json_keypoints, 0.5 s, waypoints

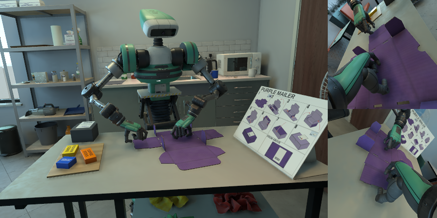R 409 -230 17, 1 10 -99, 18 98 10, 28, tips 16 17 106, 16 78 108, 6 43 74, -10 40 66, -21 39 60. L 409 14 -1, 1 0 -100, -16 99 0, 30, tips 16 -16 107, 16 -78 107, 7 -43 74, -10 -40 66, -21 -39 60. Base. Camera 1439 -340 456, -94 24 -25, 26 97 -5
{"right": {"points": [408.0, -242.9, 136.0, 404.7, -254.2, 14.1, 413.4, -206.7, 19.2], "thumb": [15.9, 17.1, 106.5], "index": [15.9, 77.7, 107.5], "middle": [6.4, 43.4, 74.2], "ring": [-9.9, 40.5, 66.2], "little": [-21.2, 39.4, 59.7]}, "left": {"points": [408.0, 13.9, 119.3, 405.1, 38.5, -0.7, 413.3, -10.8, -0.6], "thumb": [15.5, -16.0, 106.9], "index": [15.8, -78.5, 107.4], "middle": [6.5, -43.4, 74.4], "ring": [-9.7, -40.2, 66.2], "little": [-21.2, -39.2, 59.6]}, "base": [0.0, 0.0, 0.000]}

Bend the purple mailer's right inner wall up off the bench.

{"right": {"points": [408.6, -236.4, 121.3, 406.3, -242.9, -1.0, 415.1, -195.0, 6.2], "thumb": [15.9, 16.5, 106.4], "index": [15.7, 77.8, 107.5], "middle": [6.3, 43.1, 74.6], "ring": [-9.9, 40.4, 65.9], "little": [-21.8, 39.3, 59.0]}, "left": {"points": [409.8, 16.3, 109.7, 405.9, 41.4, -10.3, 414.3, -9.5, -10.2], "thumb": [15.5, -15.0, 106.9], "index": [15.5, -79.9, 108.5], "middle": [6.5, -43.5, 74.5], "ring": [-9.7, -40.2, 65.6], "little": [-21.2, -39.5, 59.0]}, "base": [-0.1, 0.0, 0.000]}
